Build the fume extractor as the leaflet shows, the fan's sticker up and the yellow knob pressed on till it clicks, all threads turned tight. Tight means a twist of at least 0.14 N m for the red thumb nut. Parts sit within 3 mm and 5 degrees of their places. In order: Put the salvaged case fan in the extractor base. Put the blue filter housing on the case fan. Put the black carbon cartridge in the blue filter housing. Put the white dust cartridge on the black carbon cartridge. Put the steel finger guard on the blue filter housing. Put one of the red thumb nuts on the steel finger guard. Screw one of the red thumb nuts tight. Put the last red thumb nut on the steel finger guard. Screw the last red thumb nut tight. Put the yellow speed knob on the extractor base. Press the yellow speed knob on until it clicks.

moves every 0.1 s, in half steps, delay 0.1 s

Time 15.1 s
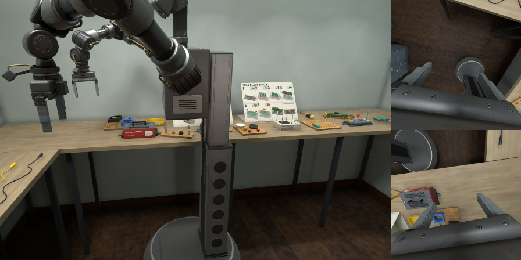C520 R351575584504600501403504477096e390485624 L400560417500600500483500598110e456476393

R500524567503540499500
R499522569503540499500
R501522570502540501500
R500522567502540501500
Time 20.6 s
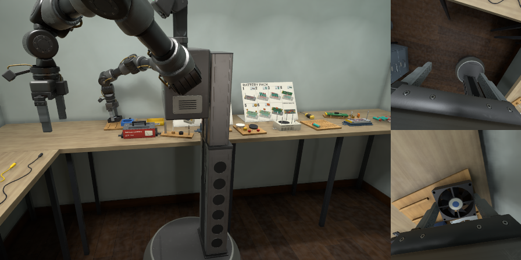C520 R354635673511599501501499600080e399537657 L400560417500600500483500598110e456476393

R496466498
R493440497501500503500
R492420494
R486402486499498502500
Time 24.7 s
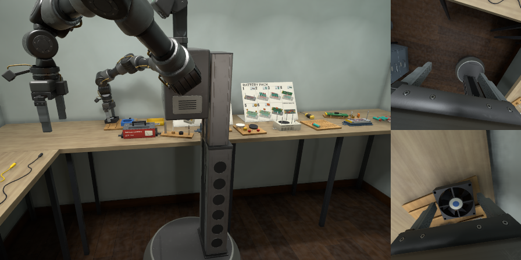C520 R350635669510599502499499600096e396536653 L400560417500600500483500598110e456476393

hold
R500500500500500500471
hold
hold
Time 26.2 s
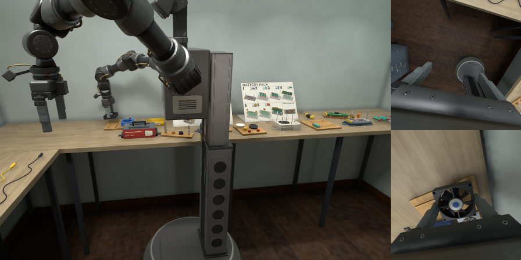C520 R349627668509600501499499600080e397531655 L400560417500600500483500598110e456476393

R486394470499496502500
R485398459499494502500
R484406444499490502500
R485414431499488502500e500440485
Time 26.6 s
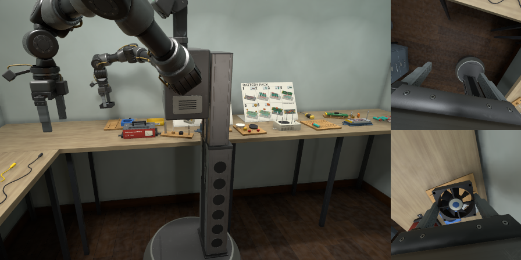C520 R346604663507600501496499600080e399519656 L400560417500600500483500598110e456476393

R488424419499488502500e498438480
R491432412499486502500e497438475
R503436410499484502500e504442480
R515434411497484503500e512438486
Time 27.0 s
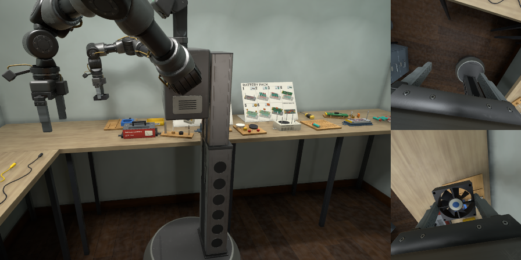C520 R343588647505600501487499599080e399507653 L400560417500600500483500598110e456476393

R530434417497484503500e522442494
R541436422497484501500e525450497
R550436426499484502500e529448499
R557436426499484502500e533444499
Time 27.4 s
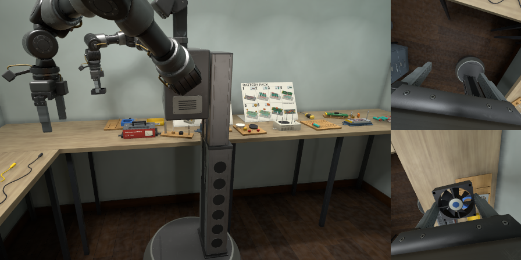C520 R349575630503600501475500597080e403495651 L400560417500600500483500598110e456476393

R562436428497484501500e537440494
R564440434497484501500e536448496
R558448444497486501500e531460498
R548458457497490501500
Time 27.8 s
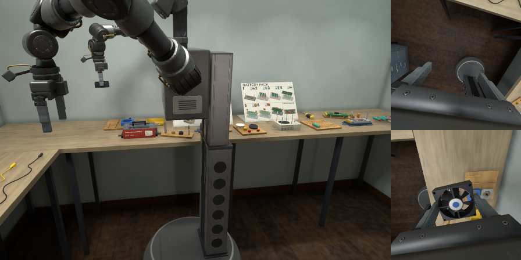C520 R361562615501600501465499594080e410484650 L400560417500600500483500598110e456476393

R527478477498494499500
hold
hold
R498500499
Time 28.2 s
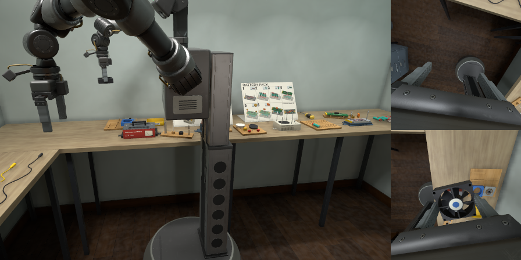C520 R368557610500600500460500592080e413480650 L400560417500600500483500598110e456476393

hold
hold
hold
R500498500
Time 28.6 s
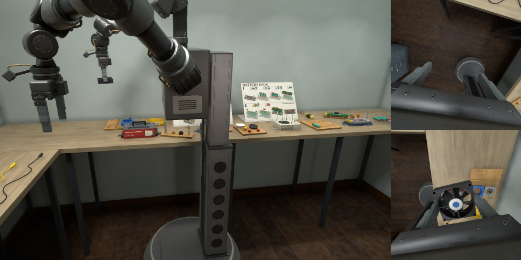C520 R367557610500600500460500592080e413480650 L400560417500600500483500598110e456476393

hold
hold
hold
R503500499
B500500497
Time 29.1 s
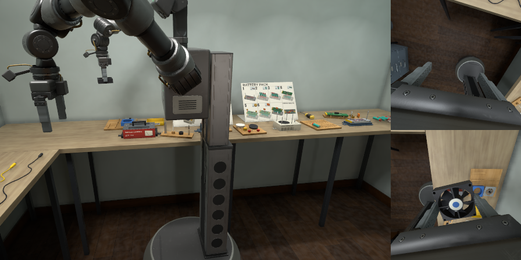C520 R367557610500600500460500592080e413480650 L400560417500600500483500598110e456476393

B500500492
B500500484
B500500478
R501498503 B500500472
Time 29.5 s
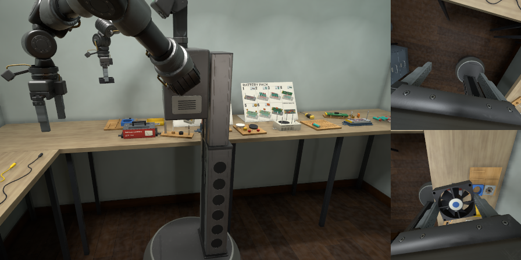C520 R369557611500600500461500592080e416480652 L398560418500600500484500599110e453476394

R501498503 L499498502 B500500467
L499500502 B500500461
R501500503 L499500502 B500500455
B500500450
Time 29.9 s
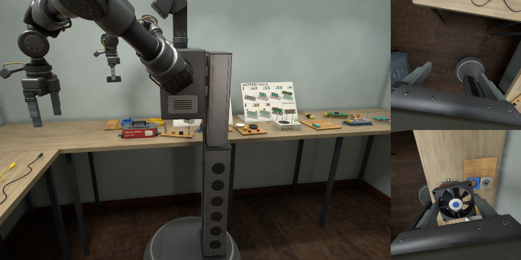C520 R378557624500600500471500596080e428480659 L387560429500600500494500600110e440476399

B500500445
B500500439
B500500435
B500500431
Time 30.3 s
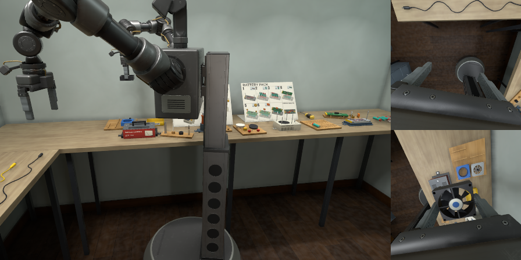C520 R394557642500600500486500599080e449480668 L372560447500600500510500599110e420476409

B500500428
L499500502 B500500424
B500500421
R502498501 B500500418
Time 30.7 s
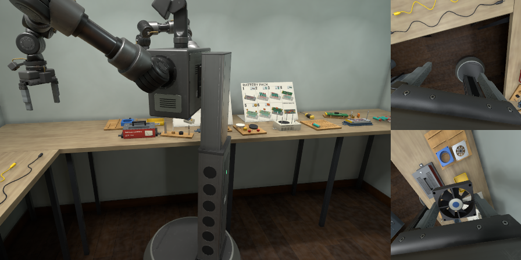C520 R420557660500600500507500600080e480480675 L358560475500600500531500595110e396476428

B500500415
B500500414
R503500499 B500500413
B500500411
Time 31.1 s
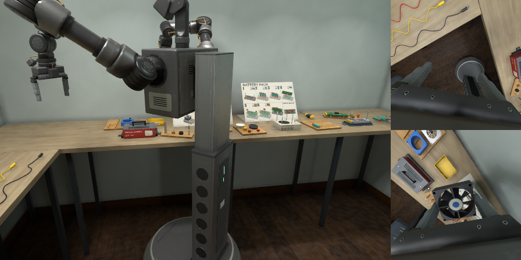C520 R449557674500600500528500596080e515480674 L349560506500600500550500586110e374476455

B500500411
B500500410
B500500411
B500500413
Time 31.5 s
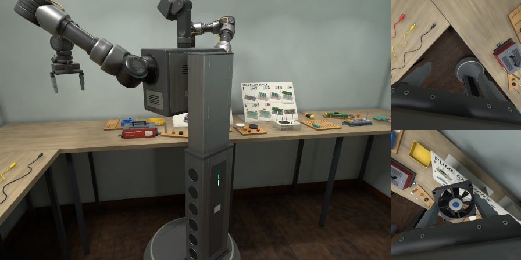C520 R493557681500600500555500584080e552480664 L348560549500600500573500568110e359476489

B500500415
B500500415
B500500419
B500500422
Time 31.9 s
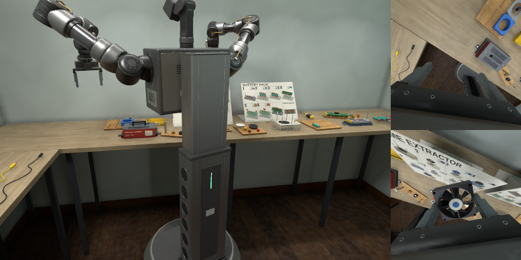C520 R531557676500600500574500567080e584480646 L358560585500600500588500548110e353476525

B500500424
B500500427
B500500432
B500500436
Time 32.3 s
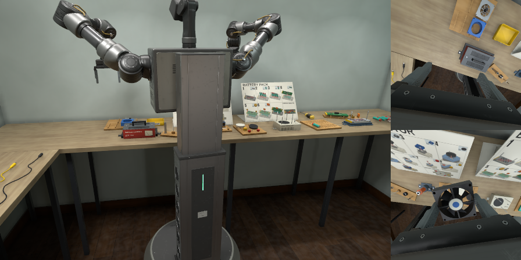C520 R563557665500600500587500549080e608480623 L374560614500600500596500527110e356476556

R498498499 L499500497 B500500440
B500500445
B500500450
B500500457
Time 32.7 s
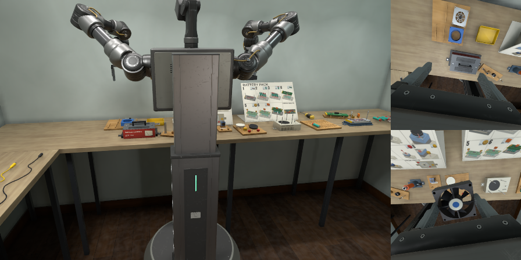C520 R586557651500600500595500533080e623480602 L391560635500600500600500509110e363476581

B500500462
R497498501 B500500467
L498500499 B500500474
B500500479
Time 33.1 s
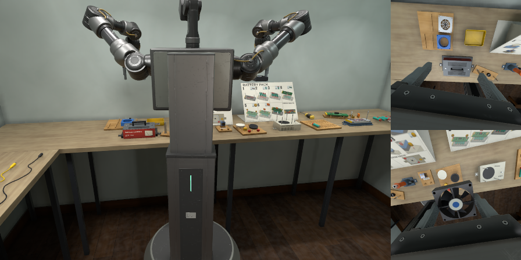C520 R599557640500600500598500522080e630480587 L404560646500600500600500498110e369476596

R498500499 L496500498 B500500486
R497500501 B500500492
hold
L498500499
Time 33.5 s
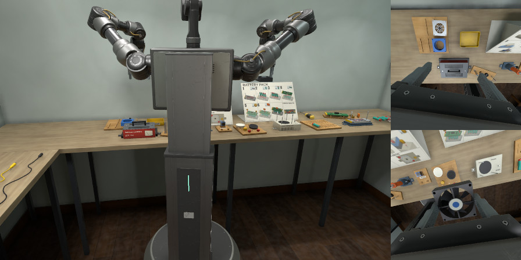C520 R604557635500600500599500517080e632480581 L409560650500600500600500493110e372476601

hold
hold
hold
R520518510
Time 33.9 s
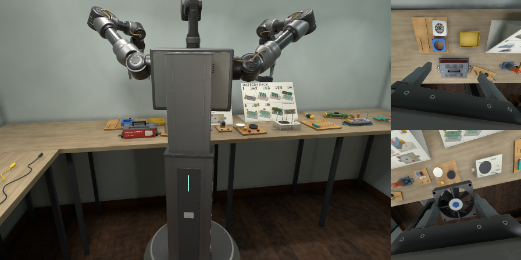C520 R604557635500600500599500517080e632480581 L409560650500600500600500493110e372476601

R540538523
R560558533
R572566541500502500500
R578572537
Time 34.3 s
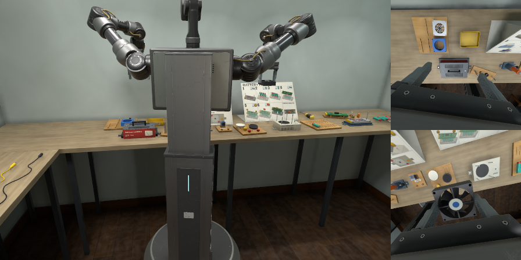C520 R612565640499600499599501517080e634484583 L408560650500600500600500493110e372476601

R579572533
R580572527503502499500
R582574521
R584574511e523562507
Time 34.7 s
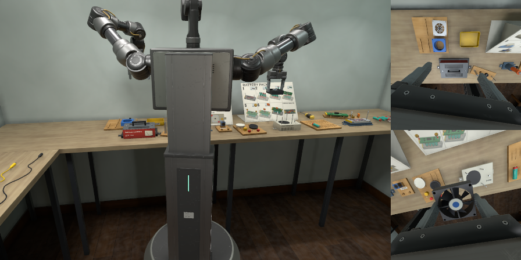C520 R626578646499600499599501516080e636494588 L409560650500600500600500493110e372476601

R586572501e525568502
R582570495501502498500e525568497
R573566491e518556499
R552554494e511540500
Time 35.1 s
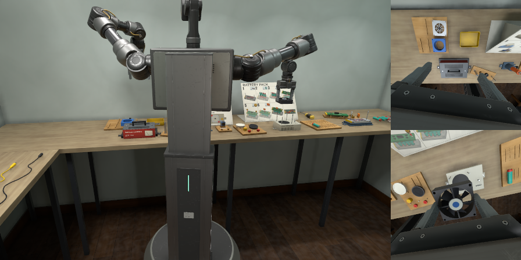C520 R645595647500600499599501515080e641507589 L409560650500600500600500493110e372476601

R533540494e506530500
R518526499e506528500
R510520498
R504514500
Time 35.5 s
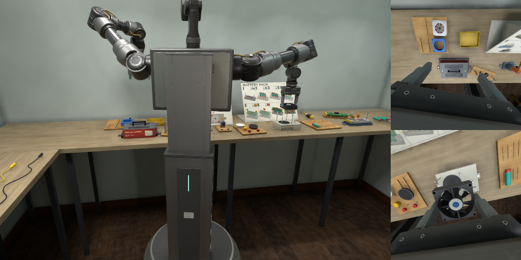C520 R652603647500600500599500515080e643514589 L408560650500600500600500493110e372476601

R503510499
R500504500
R498502499
hold
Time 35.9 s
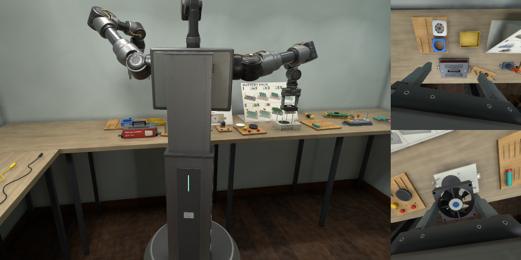C520 R653605647500600500599500515080e643516589 L409560650500600500600500493110e372476601

hold
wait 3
R502500501
hold
hold
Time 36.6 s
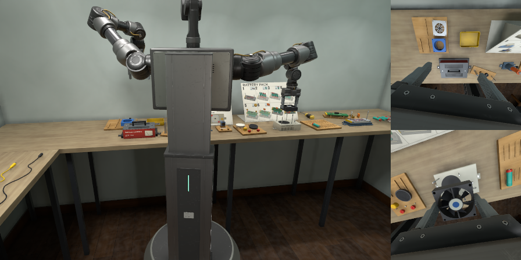C520 R653606647500600500599500515080e643516590 L409560650500600500600500493110e372476601

hold
R492498503
R485500509500498500500
R481506514
R483514515500498500500
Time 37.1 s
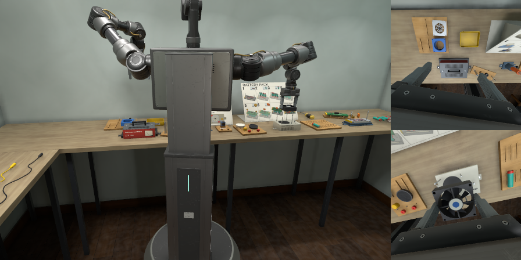C520 R651606648500600500599500516080e642516590 L409560650500600500600500493110e372476601

R489518511
R496518505
R500512500
R501510498
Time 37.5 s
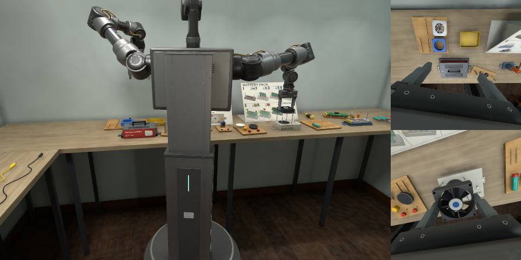C520 R649610650500600500599500516080e641518593 L409560650500600500600500493110e372476601

R499508497
R498510499
R500512500e502518501
R500520500
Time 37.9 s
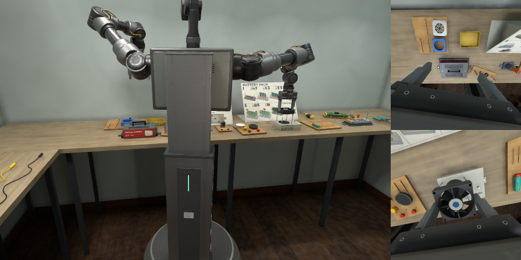C520 R649611649500600500599500516080e641519593 L409560650500600500600500493110e372476601

R501534498
R500542500
R502550501
R500550500e500540504
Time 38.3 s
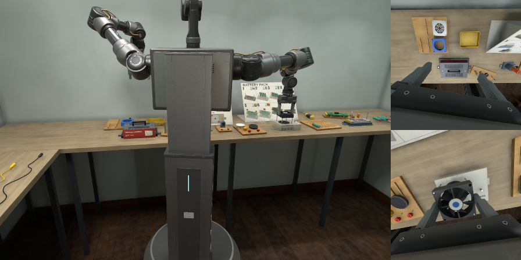C520 R649619649500600499599500516080e641524594 L409560650500600500600500493110e372476601

R501542498e499534502
R503530499
R502520501
R500512500500500500500
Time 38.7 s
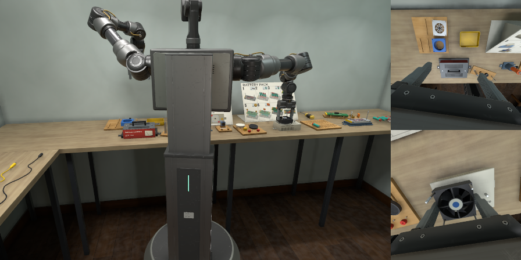C520 R649627650500600500599500516080e641530595 L409560650500600500600500493110e372476601

hold
hold
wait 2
R500500500500500500513
hold
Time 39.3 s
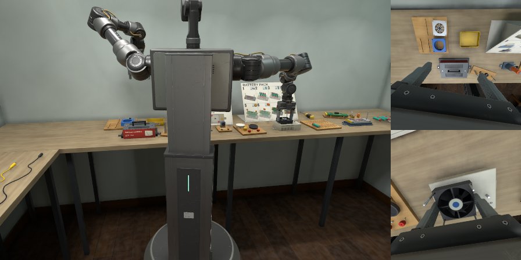C520 R649628649500600499599500516080e641531595 L409560650500600500600500493110e372476601

hold
hold
hold
hold
R500470500
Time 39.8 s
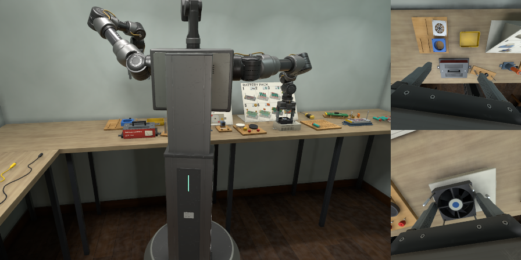C520 R649628650500600499599500516093e641531596 L409560650500600500600500493110e372476601

R500438500
R496410500
R486400498500498500503
R461398501500496500500
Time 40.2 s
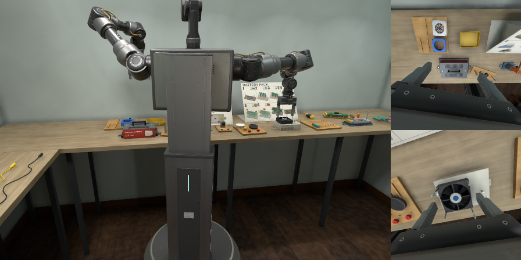C520 R649618650500600500599500516093e642525593 L409560650500600500600500493110e372476601

R439408501500492500500e496442494
R421418502498492499500e489438500
R415422501498490499500e482434506
R411426500499490502500e479440509
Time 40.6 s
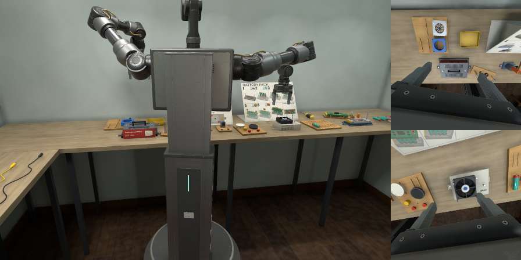C520 R638598650500600500598500521096e642514591 L409560650500600500600500493110e372476601

R409428501499490502500e474438511
R409430501499490502500e469438513
R409430501500490500500e461432516
R407430500498490499500e458436517
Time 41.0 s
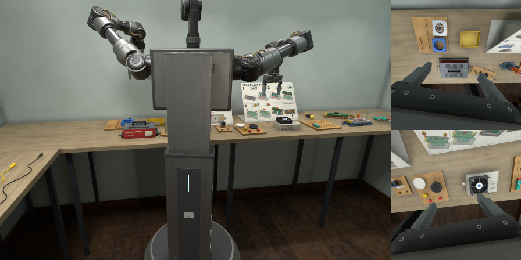C520 R620583650500600501596500528096e637501593 L409560650500600500600500493110e372476601

R406430502497490501500e454434518
R407432500499490502500e450434516
R410434502499490502500e451442514
R420442499500492500500e455456514
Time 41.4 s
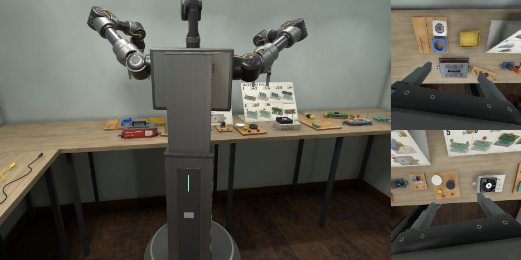C520 R601569650500600500594500534096e627487596 L408560650500600500600500493110e372476601

R435454501499494502500e459460509
R465476501499496502500e472472504
R487490501e489488500
hold
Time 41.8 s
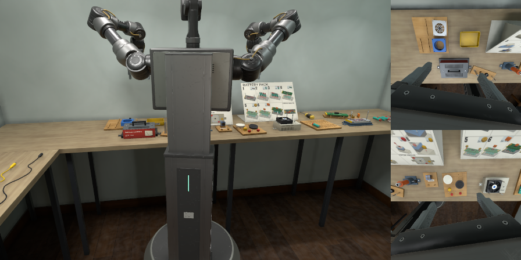C520 R587559650500600500592500539096e619479597 L408560650500600500600500493110e372476601

hold
hold
hold
R500500500
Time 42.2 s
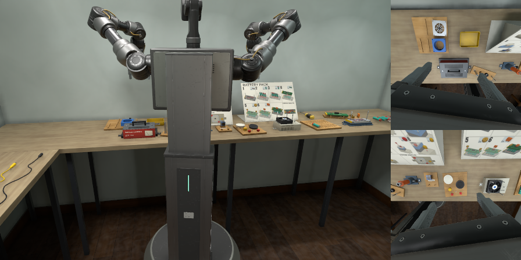C520 R587559650500600500592500539096e619479597 L409560650500600500600500493110e372476601

B500500504
B500500512
B500500522
L496500498 B500500531
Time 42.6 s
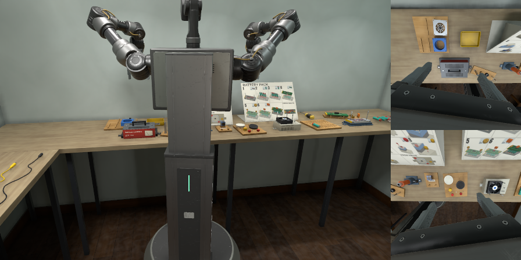C520 R587559650500600500592500540096e618479599 L408560649500600500600500494110e371476599

R496498500 B500500540
R496498500 B500500548
B500500556
R498500499 L499500497 B500500562
